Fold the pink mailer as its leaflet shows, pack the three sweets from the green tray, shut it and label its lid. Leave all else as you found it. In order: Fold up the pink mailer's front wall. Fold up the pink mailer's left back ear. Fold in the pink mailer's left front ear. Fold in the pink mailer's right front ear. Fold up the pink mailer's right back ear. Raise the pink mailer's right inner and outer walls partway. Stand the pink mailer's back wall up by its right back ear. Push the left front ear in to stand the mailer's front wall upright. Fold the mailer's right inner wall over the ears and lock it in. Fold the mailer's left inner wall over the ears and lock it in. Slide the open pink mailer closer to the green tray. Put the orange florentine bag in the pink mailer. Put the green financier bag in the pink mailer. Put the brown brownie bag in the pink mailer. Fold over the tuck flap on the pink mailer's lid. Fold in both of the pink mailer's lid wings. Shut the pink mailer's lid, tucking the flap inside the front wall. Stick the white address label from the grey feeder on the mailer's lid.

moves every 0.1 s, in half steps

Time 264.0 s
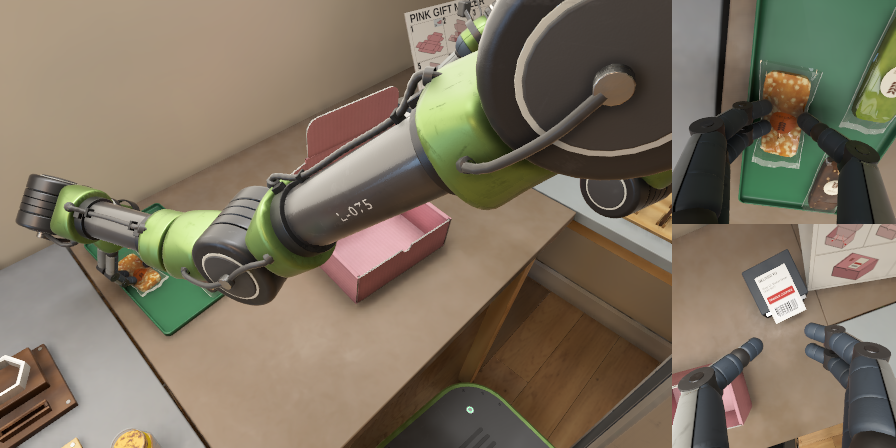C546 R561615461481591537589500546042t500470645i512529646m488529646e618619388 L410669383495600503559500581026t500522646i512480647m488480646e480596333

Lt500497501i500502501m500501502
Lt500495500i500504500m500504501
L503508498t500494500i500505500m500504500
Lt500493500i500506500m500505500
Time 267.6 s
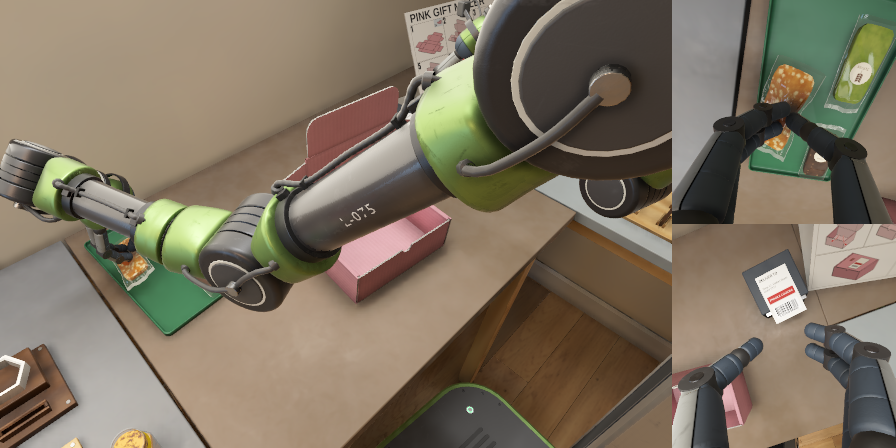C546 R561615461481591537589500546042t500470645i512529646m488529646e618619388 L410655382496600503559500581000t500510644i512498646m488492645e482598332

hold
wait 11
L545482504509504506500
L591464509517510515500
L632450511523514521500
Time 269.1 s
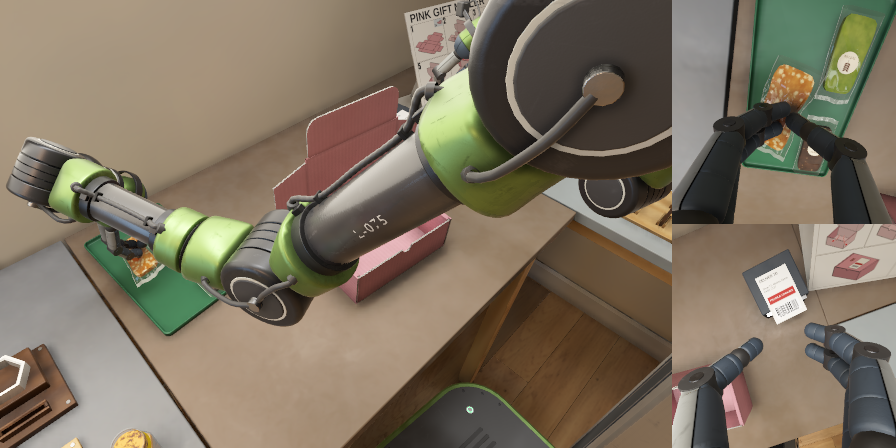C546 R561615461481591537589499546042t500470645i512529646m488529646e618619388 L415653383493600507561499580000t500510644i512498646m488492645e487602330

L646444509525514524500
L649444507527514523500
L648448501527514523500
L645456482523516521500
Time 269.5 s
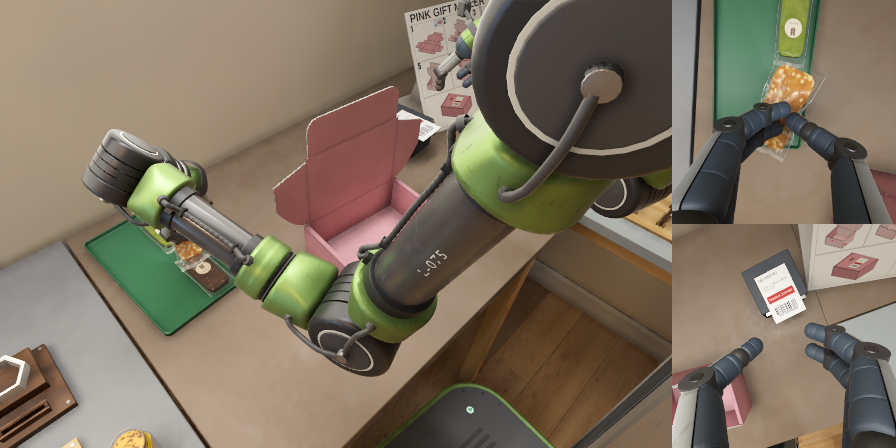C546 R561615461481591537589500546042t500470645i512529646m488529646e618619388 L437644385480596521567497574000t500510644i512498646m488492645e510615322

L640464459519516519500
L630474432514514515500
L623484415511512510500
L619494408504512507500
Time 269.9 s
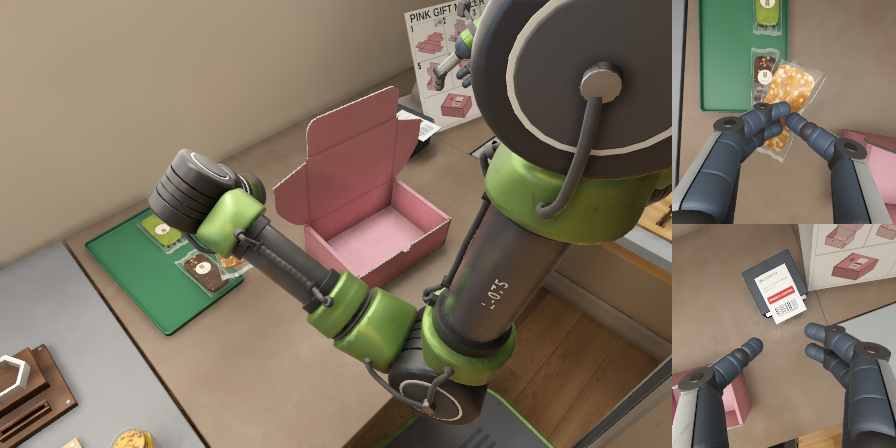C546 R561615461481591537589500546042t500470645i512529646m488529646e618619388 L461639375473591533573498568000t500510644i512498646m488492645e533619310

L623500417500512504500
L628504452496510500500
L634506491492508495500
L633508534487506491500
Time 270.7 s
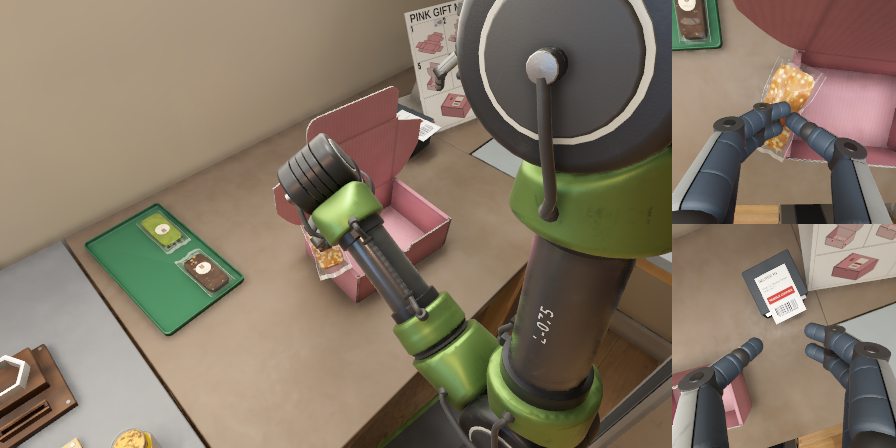C546 R561615461481591537589500546042t500470645i512529646m488529646e618618388 L499642379480595524578501562000t500510644i512498646m488492645e550618293

L617510584485504488500
L586506561489502490500
hold
L517500513
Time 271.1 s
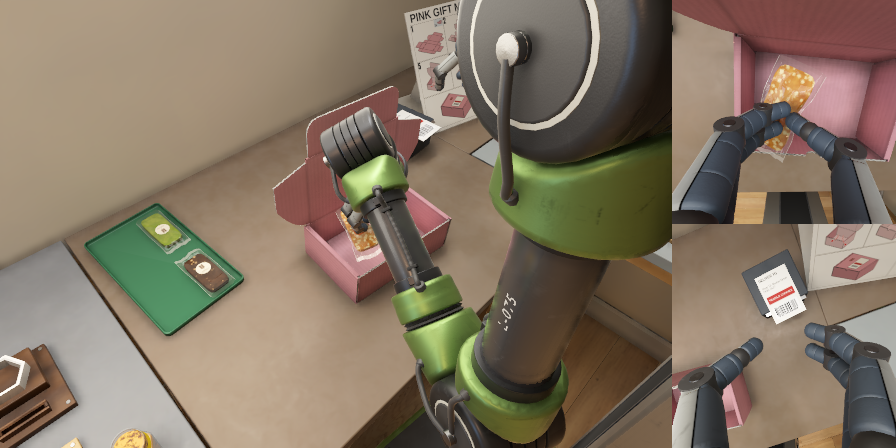C546 R561615461481591537589500546042t500470645i512529646m488529646e618619388 L515643390485597517579501561000t500510644i512498646m488492645e543619296

hold
hold
hold
hold
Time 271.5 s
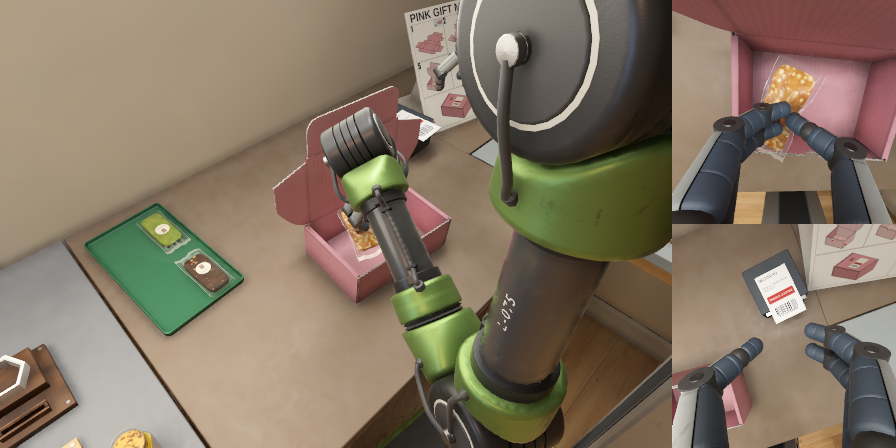C546 R561615461481591537589500546042t500470645i512529646m488529646e618619388 L515643390486597518579500561000t500510644i512498646m488492645e542619296

hold
hold
hold
hold
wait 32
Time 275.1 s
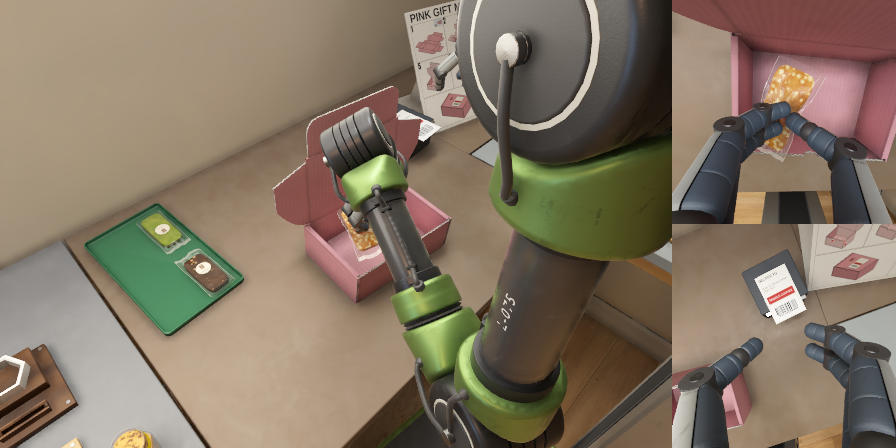C546 R561615461481591537589500546042t500470645i512529646m488529646e618619388 L515643390486597518579500561000t500510644i512498646m488492645e542619296

hold
L492540505499500498500
L486582511495500496500
L484620512492500495500
L488626510492502495500
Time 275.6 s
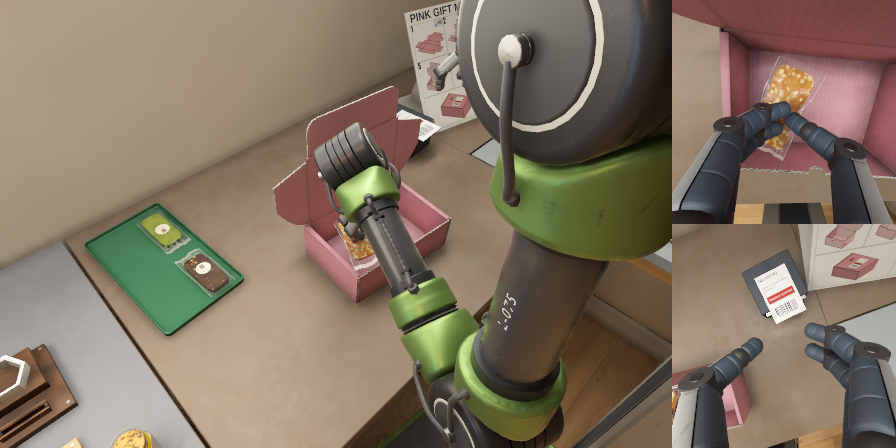C546 R561615461481591537589500546042t500470645i512529646m488529646e618619388 L514650391487598516579500561000t500510644i512498646m488492645e542619297

L493608504494502494500
L498580501
L499548498
hold
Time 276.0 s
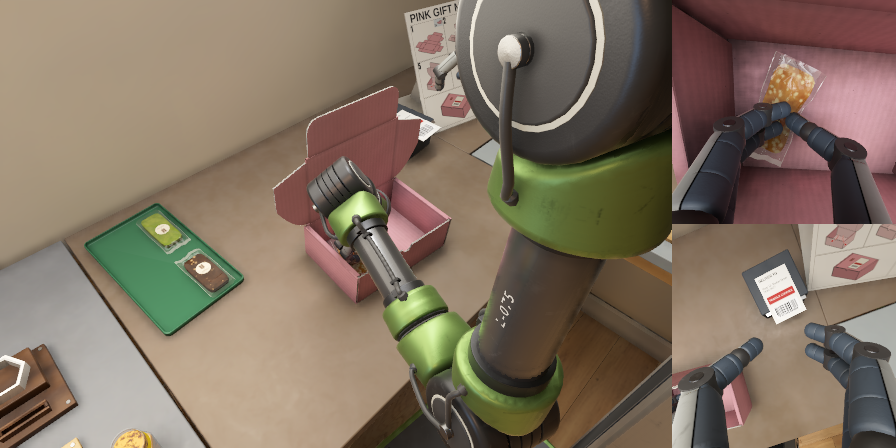C546 R561615461481591537589500546042t500470645i512529646m488529646e618619388 L512668393490599513579500561000t500510644i512498645m488492645e542619297

hold
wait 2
L502500499
hold
Lt500501500i500499500m500498501
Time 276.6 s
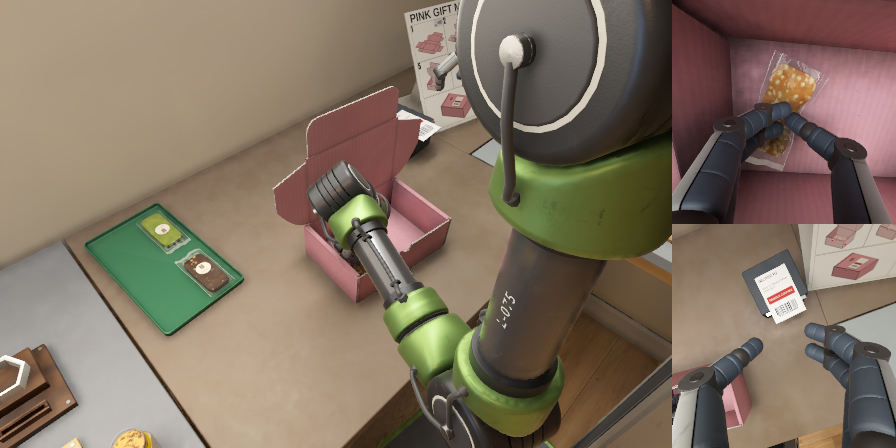C546 R561615461481591537589500546042t500470645i512529646m488529646e618619388 L512669393490599513579500561000t500510644i512498645m488493645e542619297

Lt500506501i500490501m500492501
L502498499t500512502i500481502m500486502
Lt500514501i500479501m500484501
L502496499i500483501m500484502
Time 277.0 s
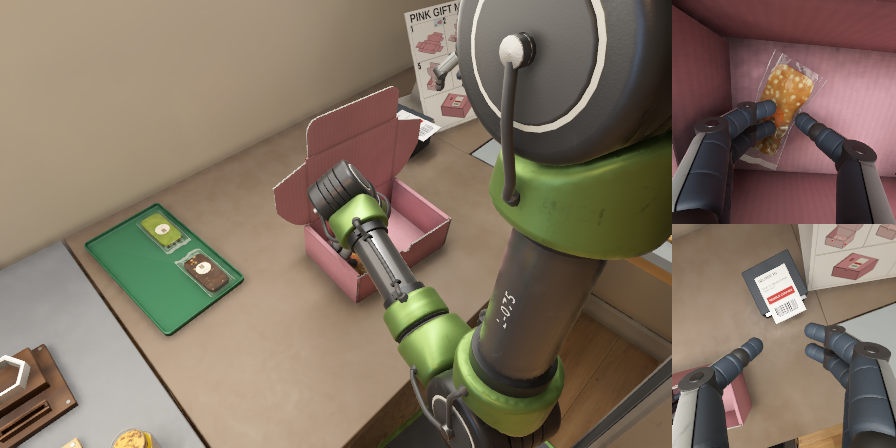C546 R561615461481591537589500546042t500470645i512529646m488529646e618619388 L513669393490599513579500561019t500520646i512484647m488485645e542619297

L502496499i500492500m500487501
L502496499m500489501
L503494501m500492501
L507494503
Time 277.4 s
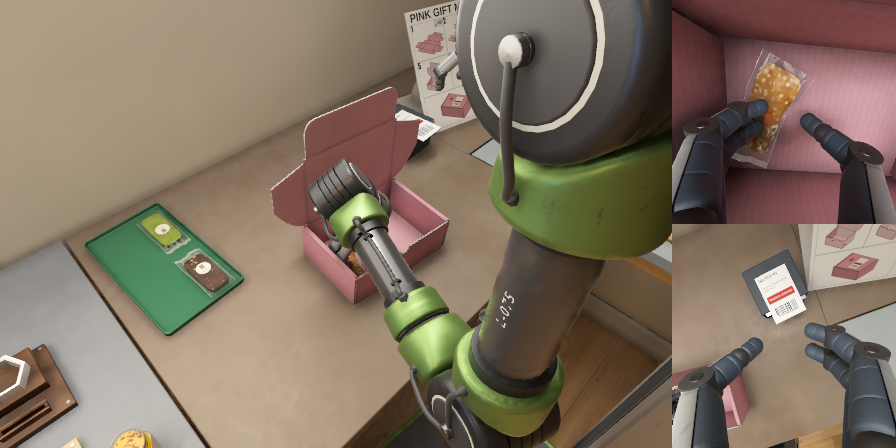C546 R561615461481591537589500546042t500470645i512529646m488529646e618619388 L513668393490599513579500561034t500525645i512476647m488472646e542619297

L508492505m500497501
L508490505m500499501
L507486503m500504500
L508468502m500506500
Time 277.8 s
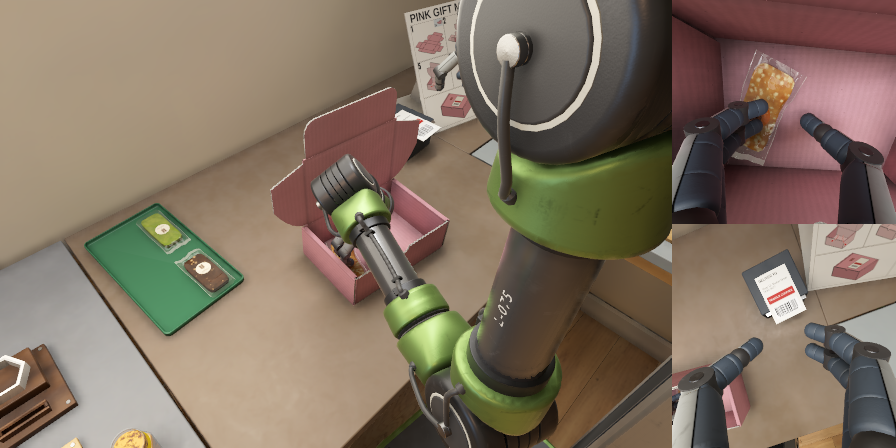C546 R561615461481591537589500546042t500470645i512529646m488529646e618619388 L514667394490599513579500561035t500525645i512476647m488471647e542619298

L509438499501500502500
L505406492505500504500
L500380481510498508500
L478386462514498510500
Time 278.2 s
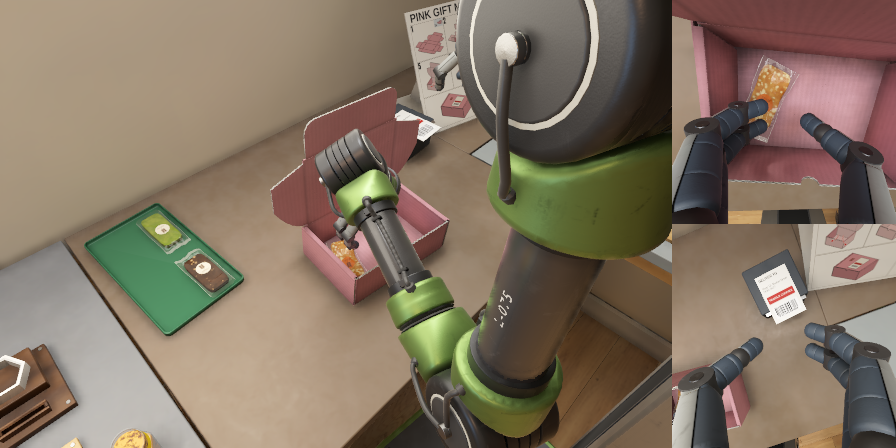C546 R561615461481591537589500546042t500470645i512529646m488529646e618619388 L514655393489598515579500561033t500525645i512476647m488476647e542619297

L445410440517498513500
L411444424519498514500
L390468413519496514500
L382480411519496514500
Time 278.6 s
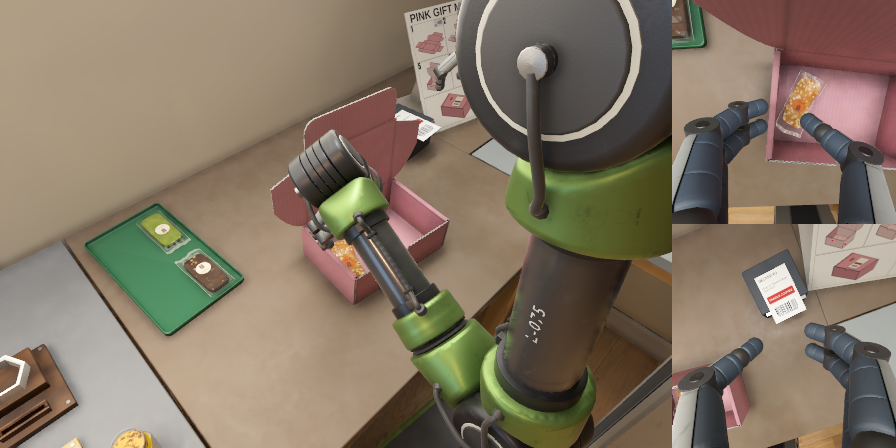C546 R561615461481591537589500546042t500470645i512529646m488529646e618619388 L503643383482595525579499562032t500525645i512476647m488476647e548618293

L379484411516496514500
L374488421515496512500
L367492440512496511500
L362502474507494507500
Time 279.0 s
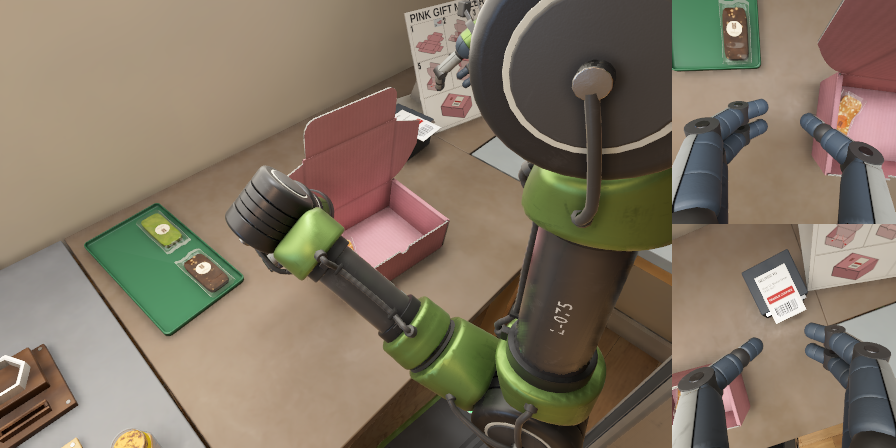C546 R561615461481591537589500546042t500470645i512529646m488529646e618619388 L480640369474591533577498564033t500525645i512476647m488476647e553618298

L361512512501492502500
L366520547496492498500
L372522571491492494500
L381524585489492493500
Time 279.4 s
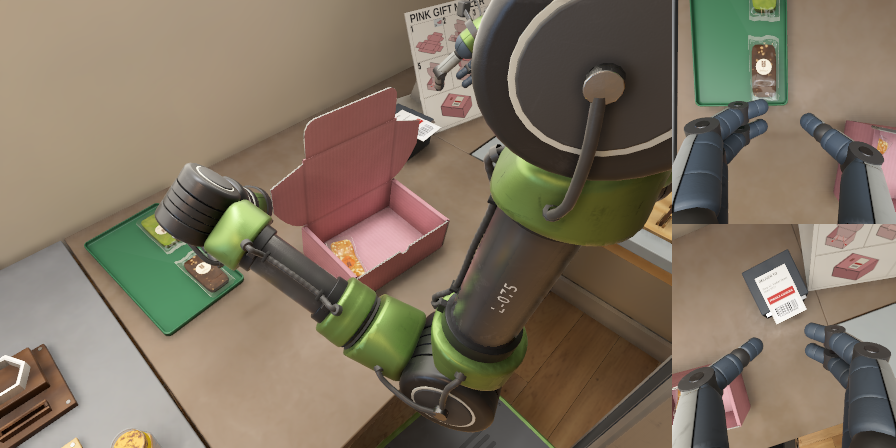C546 R561615461481591537589500546042t500470645i512529646m488529646e618619388 L459644376475592530575498567033t500525645i512476647m488476647e536620308

L384524590487492491500
L385524592489490490500
L385524592489490490500
L384526593489492490500
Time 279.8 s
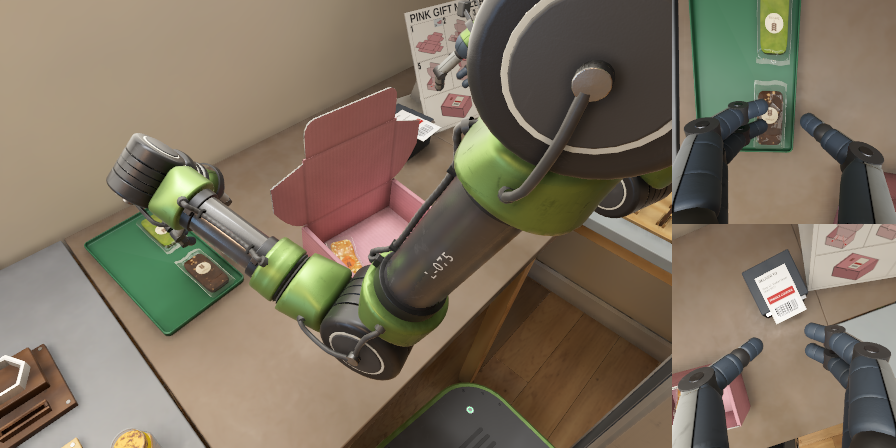C546 R561615461481591537589500546042t500470645i512529646m488529646e618619388 L440648391479595523571499570033t500525645i512476647m488476647e514616321

L386526593490492492500
L386526593490492492500
L385526592490492492500
L404520577491492494500
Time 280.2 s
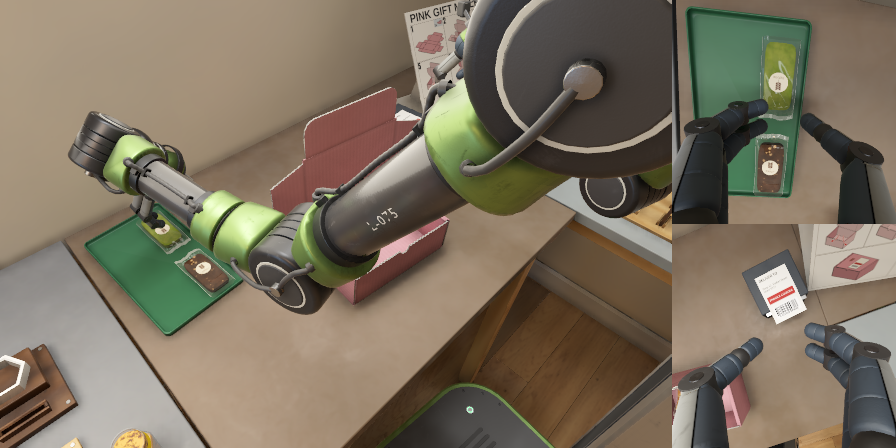C546 R561615461481591537589500546042t500470645i512529646m488529646e618619388 L421653406484597516568499573033t500525645i512476647m488476647e494604335

L440512547
L475504521497498499500
hold
hold
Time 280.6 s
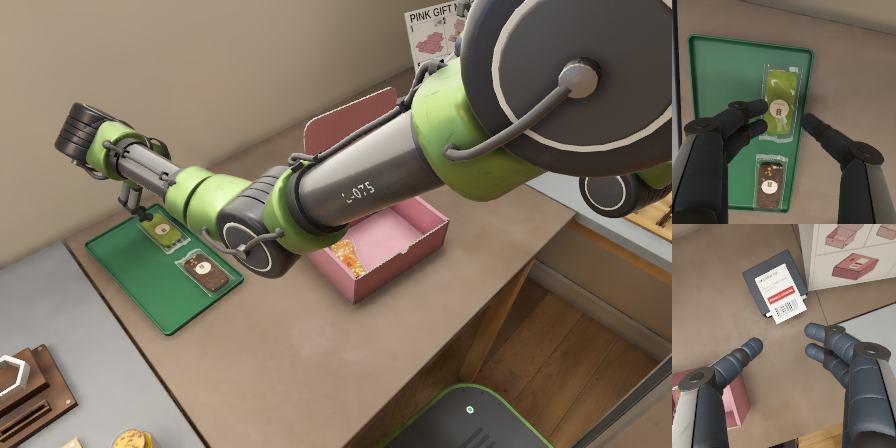C546 R561615461481591537589500546042t500470645i512529646m488529646e618619388 L415654410484598514567500574033t500525645i512476647m488476647e485596342

hold
L497530499t500496500i500504500m500504499
L492560498t500494499i500505499m500506499
L492574498t500498500i500503500m500503500
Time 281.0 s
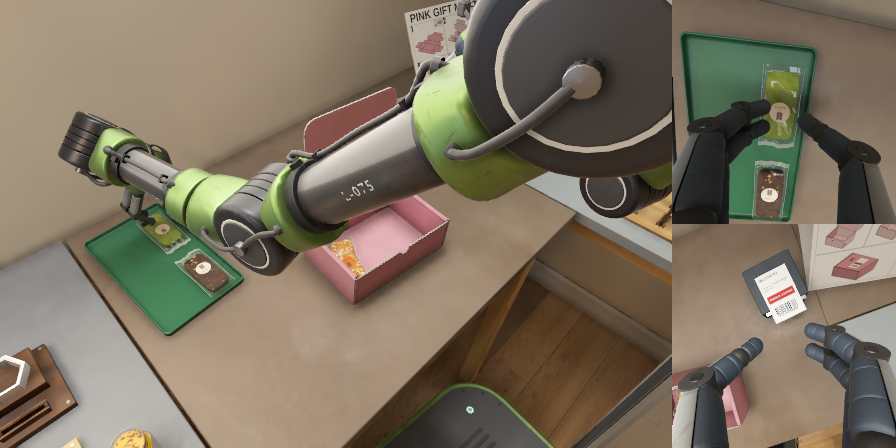C546 R561615461481591537589500546042t500470645i512529646m488529646e618619388 L414660410484598514567500574025t500522645i512479646m488480646e484595342

L495568496t500494498i500506498m500506498
L499552498t500500501i500500501m500499500
L502540496
L503524498i500498501
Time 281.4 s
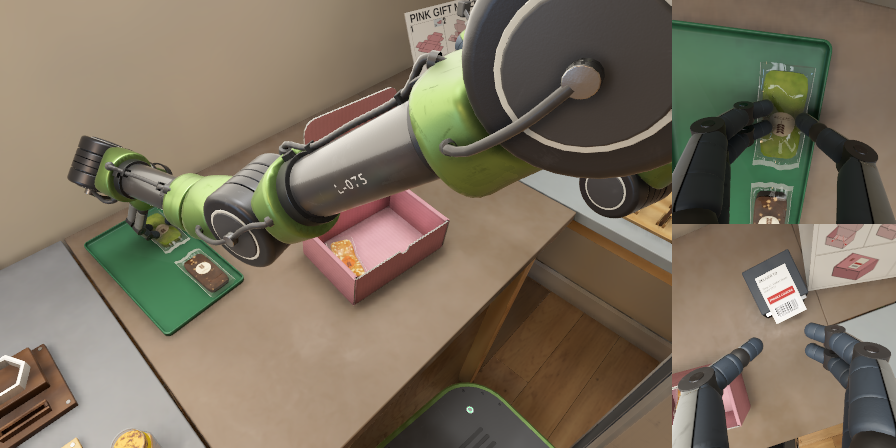C546 R561615461481591537589500546042t500470645i512529646m488529646e618619388 L414668410484598514567500574023t500521645i512481647m488481646e482593343

Lm500498501
Lt500501500i500499500
Lm500497502
Lt500502500
Li500498500m500496502
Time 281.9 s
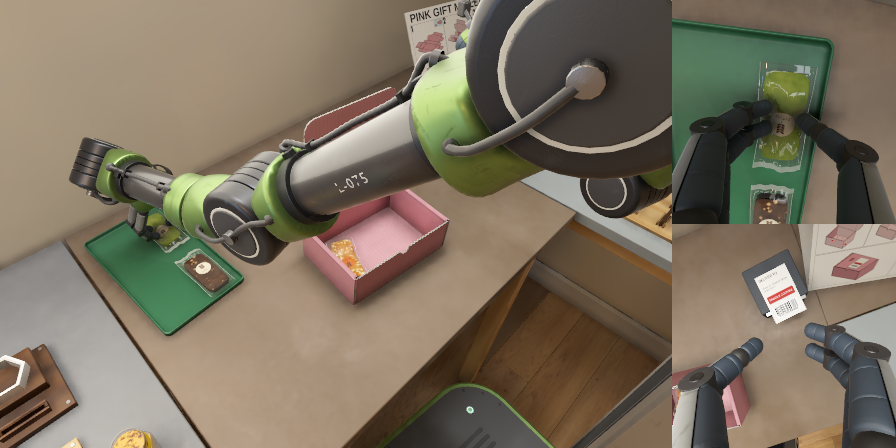C546 R561615461481591537589500546042t500470645i512529646m488529646e618619388 L414669410484598514567501574024t500522645i512480647m488481646e481592344

Lm500496502
hold
hold
Lm500496502
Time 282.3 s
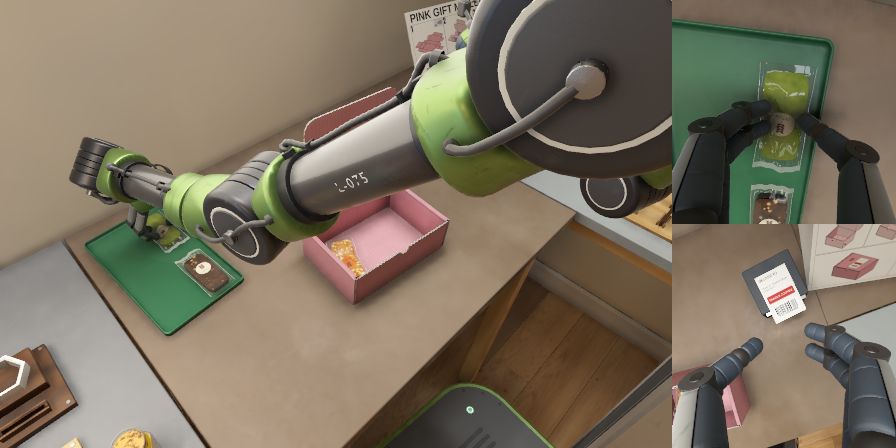C546 R561615461481591537589500546042t500470645i512529646m488529646e618619388 L414669410484598514567501574026t500522645i512479646m488480646e481592344

Lt500496500i500504500m500502501
L503508498t500495500m500503501
Li500505500
Lt500495500i500505500m500499501
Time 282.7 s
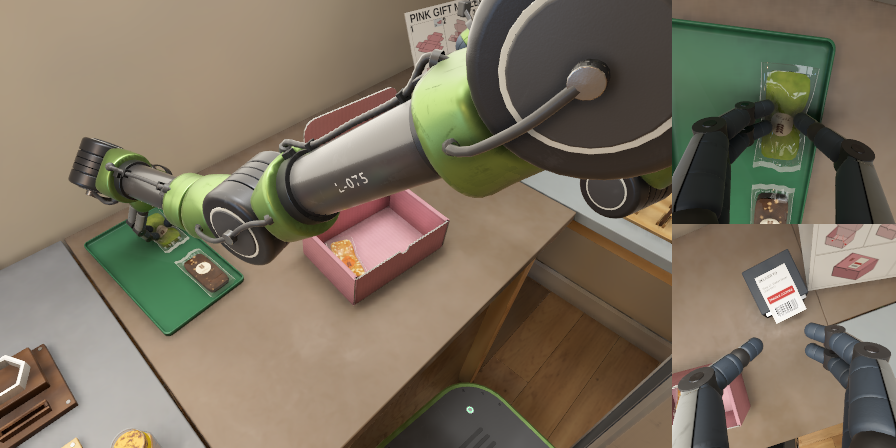C546 R561615460481591538589500546042t500470645i512529646m488529646e618619388 L413669410484598514567501574019t500518646i512482647m488482646e481592344

Lt500495500i500505500
L504508500t500495500i500505500
Lt500495500i500506500
Lt500494500i500506500
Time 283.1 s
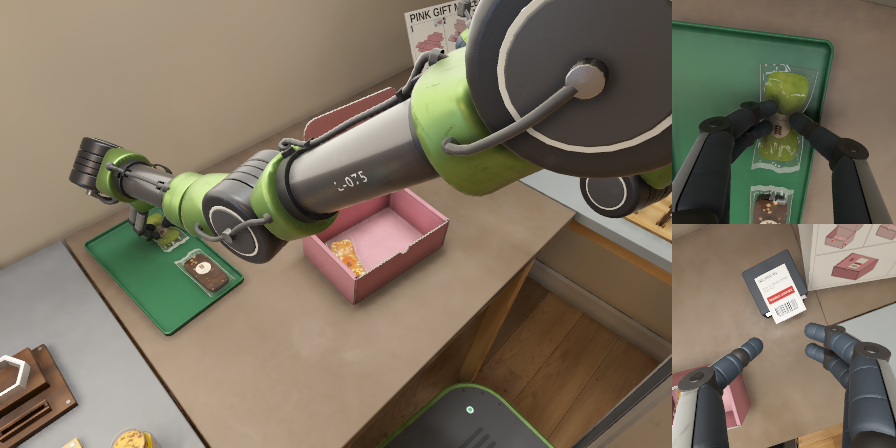C546 R561615461481591537589500546042t500470645i512529646m488529646e618619388 L413669410484598514567501574013t500513646i512487647m488481646e481592344

Li500507499
Lt500494499i500507499
Lt500498499i500507499
Li500507499
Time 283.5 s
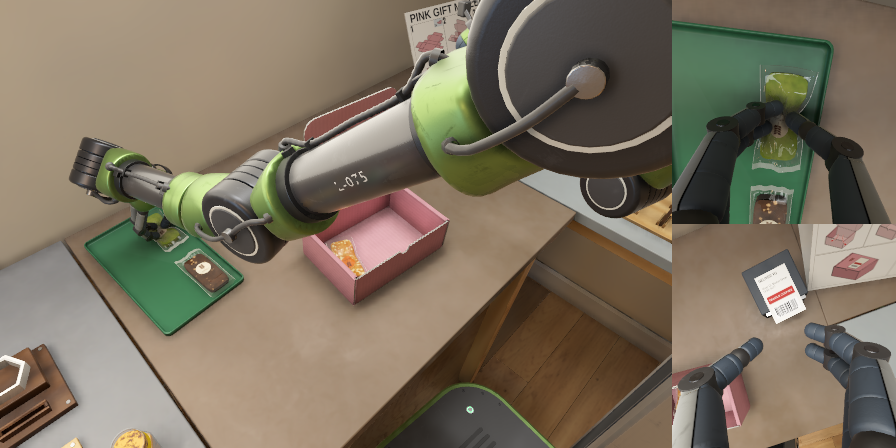C546 R561615461481591537589500546042t500470645i512529646m488529646e618619388 L413669410484598514567501574007t500510646i512491648m488481646e481592344

Li500507499
Li500507499
L504504500i500503499
L504492500t500495498i500505497m500501500
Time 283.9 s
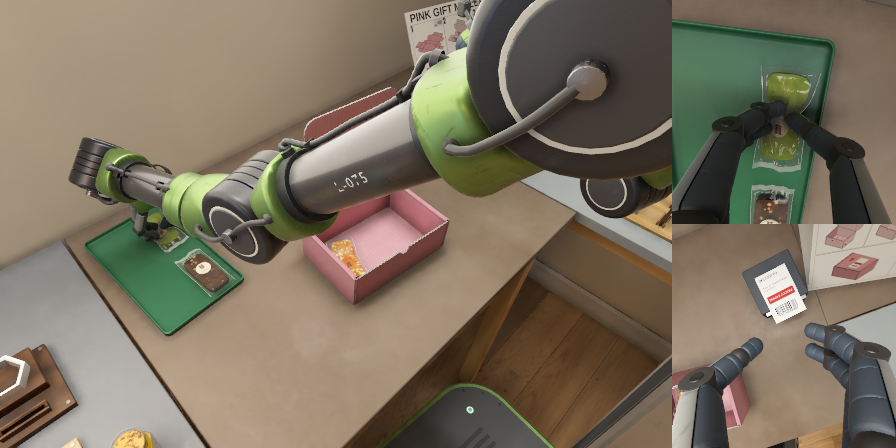C546 R561615460481591537589500546042t500470645i512529646m488529646e618619388 L413669410484598514567501574006t500511646i512493648m488481646e481592344

L504468500i500505497m500502500
L504426500
L502398499
L505414497
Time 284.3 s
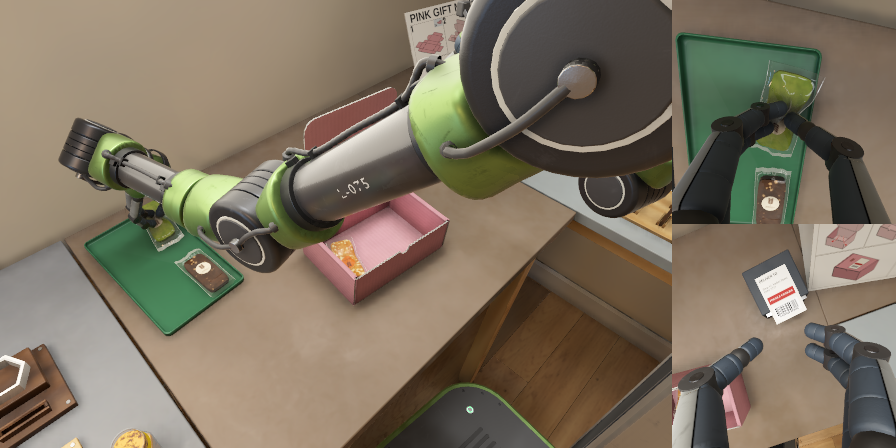C546 R561615461481591537589500546042t500470645i512529646m488529646e618619388 L414660410484598514567500574003t500509645i512495647m488483646e483594343

L504450495
hold
hold
hold
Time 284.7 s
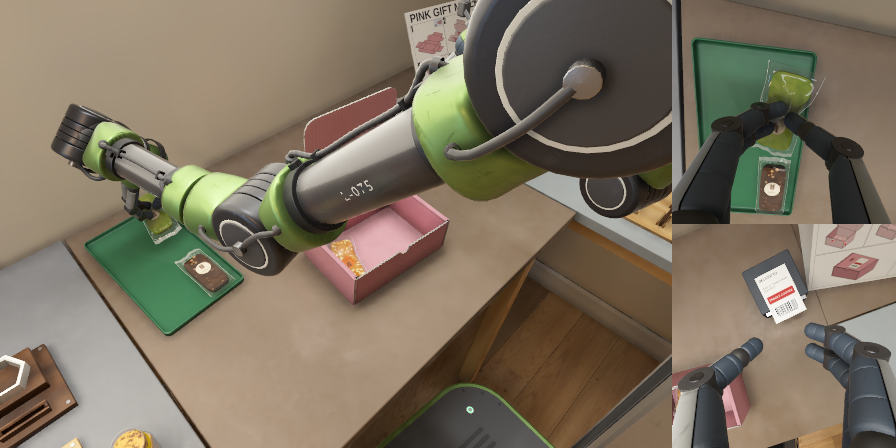C546 R561615461481591537589500546042t500470645i512529646m488529646e618619388 L414654410484598514567500574003t500509645i512495647m488483646e484595342

hold
hold
L538488471504502502500
L577480442508506505500
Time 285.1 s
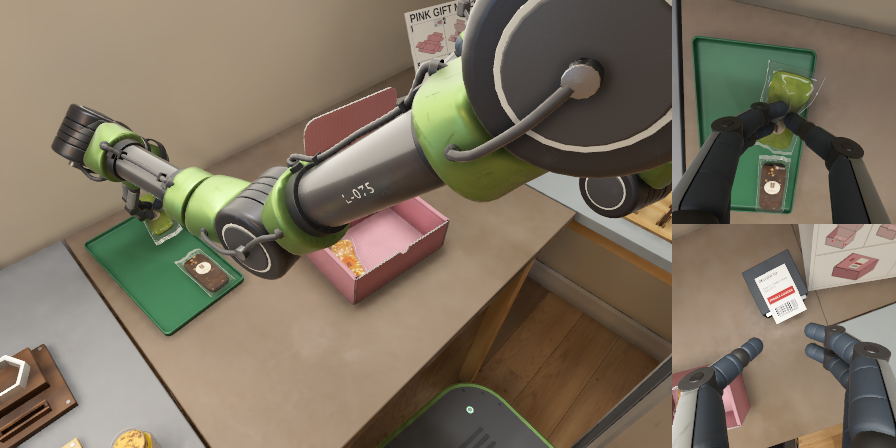C546 R561615461481591537589500546042t500470645i512529646m488529646e618619388 L416654408484598515567500574003t500509645i512495647m488483646e484596341

L610474416510508508500t500497499
L621468407511508510500
L624468405512508511500
L623470406511508510500
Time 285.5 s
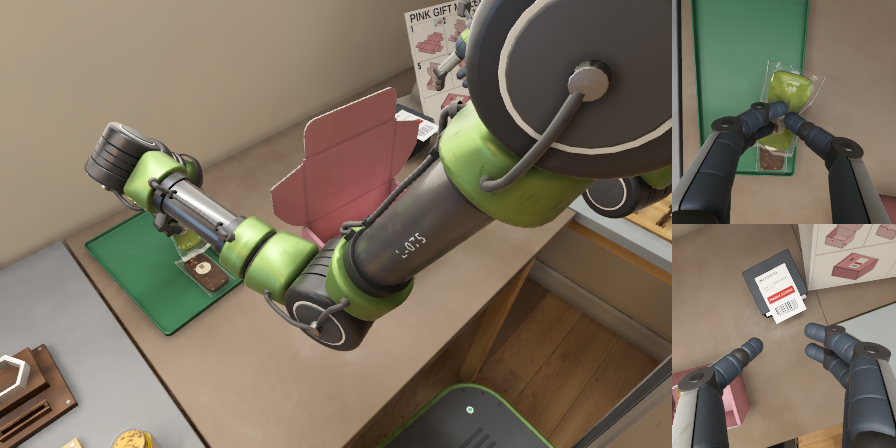C546 R561615460481591537589500546042t500470645i512529646m488529646e618619388 L434649394479595522570499571002t500508645i512495647m488483646e504611328

L623470406511508510500
L621470407511508510500
L621470407511508510500
L623470406511508510500t500497499
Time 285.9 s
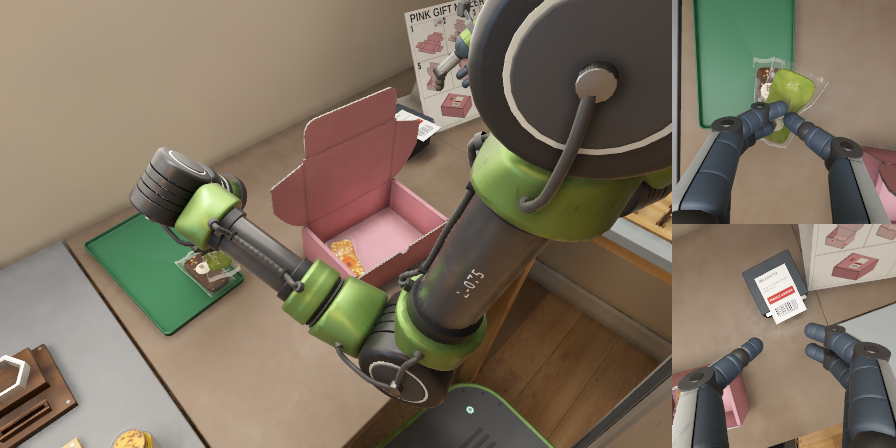C546 R561615461481591537589500546042t500470645i512529646m488529646e618619388 L454645380475592529573499568002t500508645i512495647m488483646e525619314

L626472411510508508500
L628474421509508506500
L635478452505508504500
L640484485500506500500
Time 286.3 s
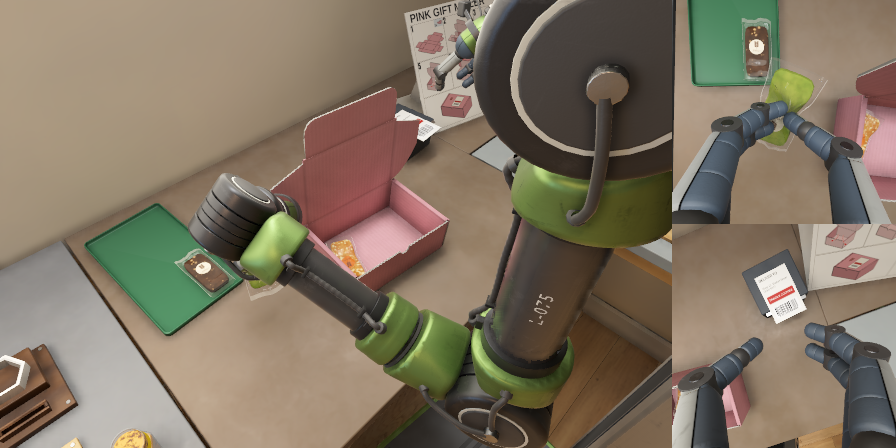C546 R561615461481591537589500546042t500470645i512529646m488529646e618619388 L474641369472590534576499565002t500508645i512495647m488483646e547619303

L639494525492506495500
L634502555487504491500
L627506573486504490500
L625506582486504490500
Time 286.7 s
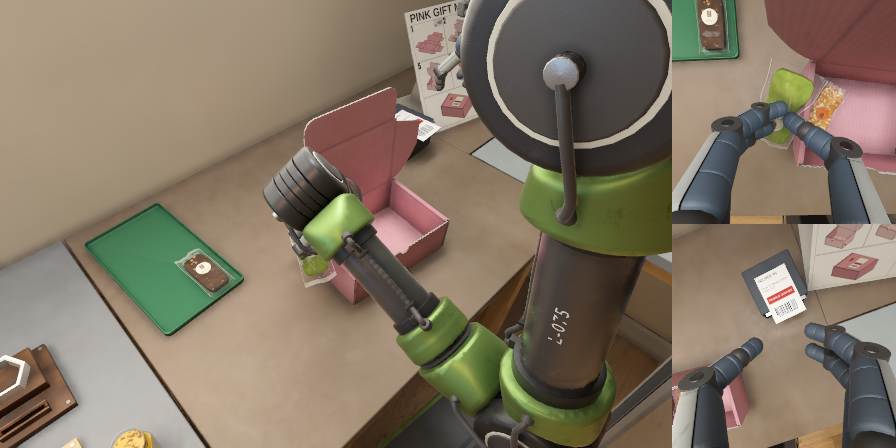C546 R561615461481591537589500546042t500470645i512529646m488529646e618618388 L496641377477593528578500563001t500508645i512495647m488483646e553617293

L625508584487504487500
L626508586487504487500
L627508588487502487500
L620508585487502487500i500504499
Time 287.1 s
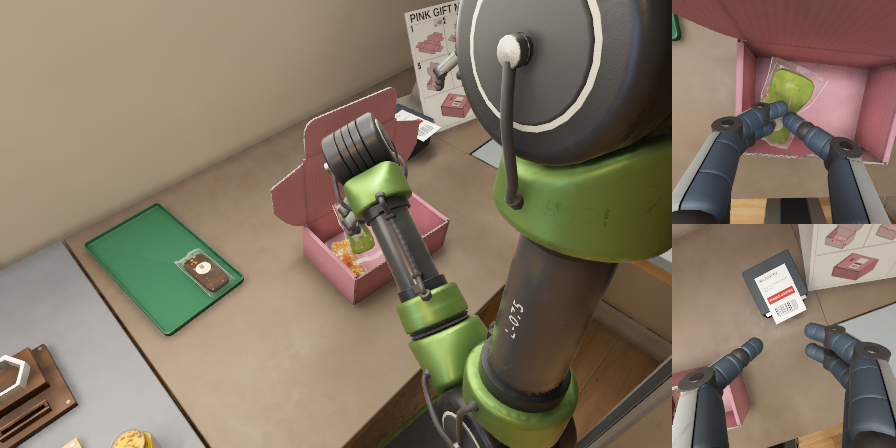C546 R561615461481591537589500546042t500470645i512529646m488529646e618619388 L516642391483596521579501562001t500507645i512495647m488483646e544618293

L589506562490502492500
L550502534
hold
Lt500497499m500501500
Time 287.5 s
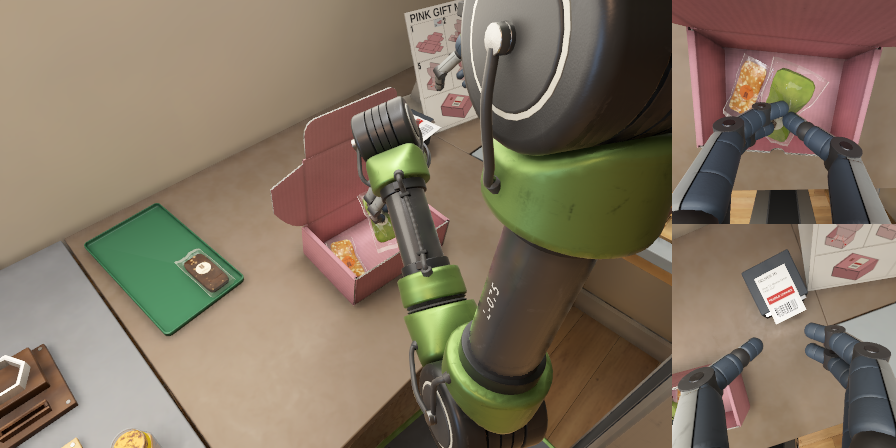C546 R561615461481591537589500546042t500470645i512529646m488529646e618619388 L524643397485597518579501561001t500507645i512496647m488483646e540619298

L502498499501500497500
Li500504498
hold
L499500498
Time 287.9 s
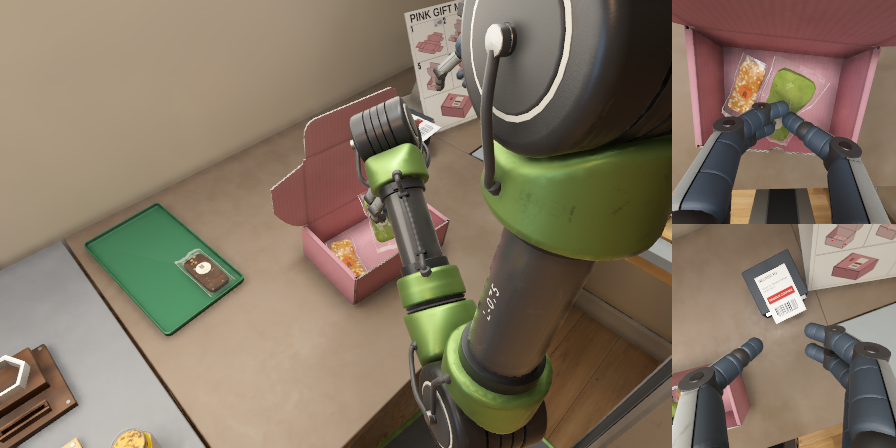C546 R561615461481591537589500546042t500470645i512529646m488529646e618619388 L525643397486597518579500561000t500507645i512496647m488484646e540619299

hold
hold
hold
hold
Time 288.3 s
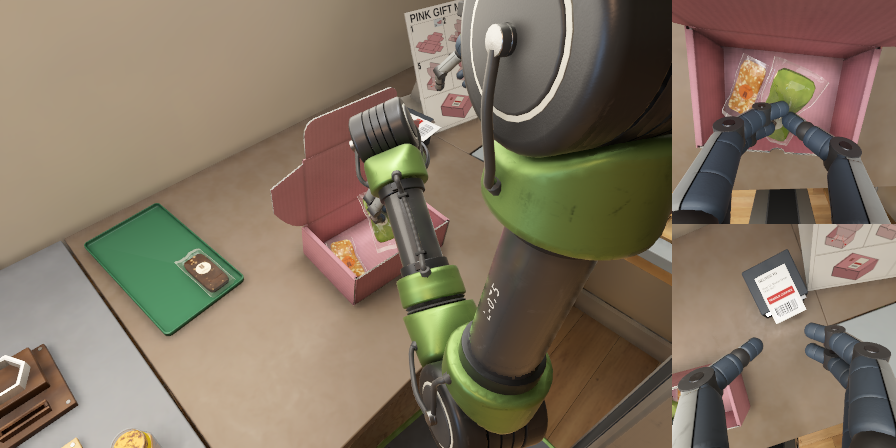C546 R561615461481591537589500546042t500470645i512529646m488529646e618619388 L524643397487597518579500561000t500507645i512496647m488484646e540619299

hold
hold
hold
hold
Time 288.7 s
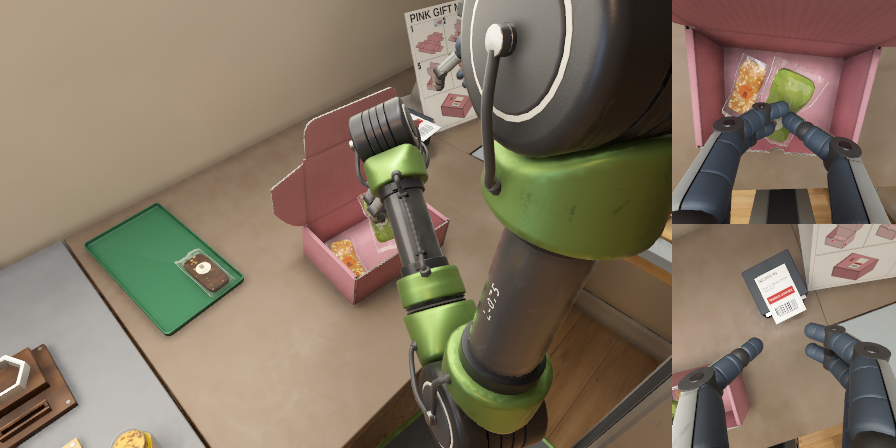C546 R561615461481591537589500546042t500470645i512529646m488529646e618619388 L524643397487597518579500561000t500507645i512496647m488484646e540619299

hold
hold
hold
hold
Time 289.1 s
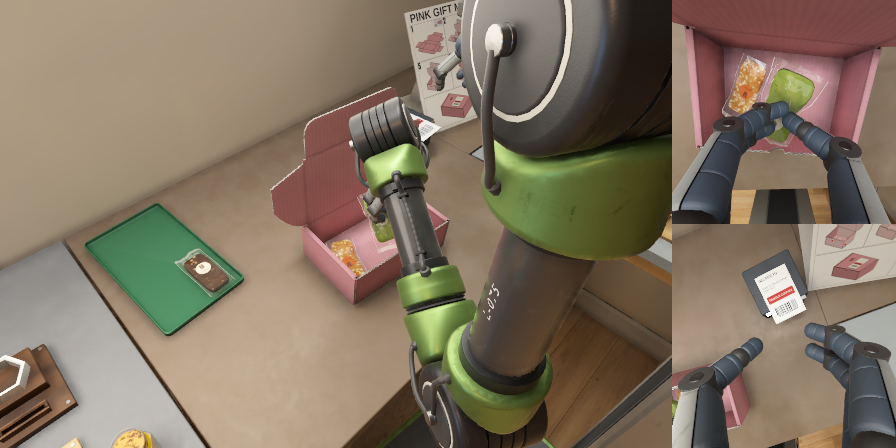C546 R561615461481591537589500546042t500470645i512529646m488529646e618619388 L524643397487597518579500561000t500507645i512496647m488484646e540619299

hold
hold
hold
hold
